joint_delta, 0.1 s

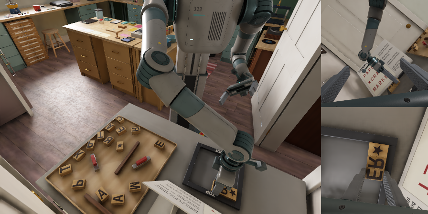R joints 79 4 -111 61 -90 66 -6, 677 10 872, 0 0 -100, 90 -43 0, 44. L joints -42 14 -4 137 111 -21 36, 360 129 1059, 83 -54 15, -32 -67 -67, 128. Torso joints 847. Base. Camera 968 -223 1530, -75 1 -66, 0 100 2

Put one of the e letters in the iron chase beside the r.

R499499500496501500502511 L500501500501499501501500 B500500500
